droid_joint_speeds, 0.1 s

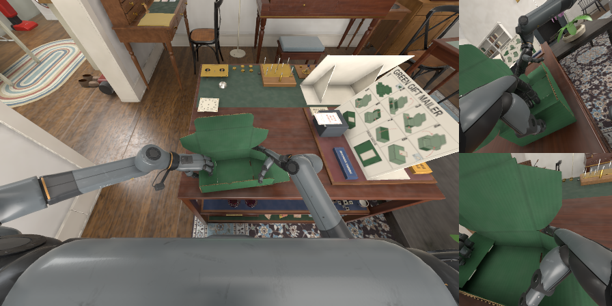R joints -13 22 -16 118 47 -58 29, 439 -106 853, -18 71 -68, 98 7 -19, 96, tips 17 -37 106, 32 130 106, 6 131 108, -21 131 104. L joints 23 71 -64 108 -59 25 99, 395 107 865, 6 -23 -97, -23 94 -24, 34, tips 16 -20 124, 26 -70 124, 6 -71 125, -15 -70 121. Torso joints 722. Base. Head 0 58. Camera 117 1 1468, 53 0 -85, 0 -100 0

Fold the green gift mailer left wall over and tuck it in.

[0.00, 0.00, 0.00, 0.01, -0.01, 0.00, 0.01, 0.00, 0.000, 0.000, 0.000, 0.000, 0.000, 0.000, 0.000, 0.000, 0.000, 0.000, 0.000, 0.000, 0.75, -0.13, -0.62, -0.13, -0.89, 0.15, 1.00, 0.83, 0.000, 0.000, 0.000, 0.000, 0.000, 0.000, 0.000, 0.000, 0.000, 0.000, 0.000, 0.000, -0.001, 0.000, 0.000, 0.00, 0.00, 0.00]
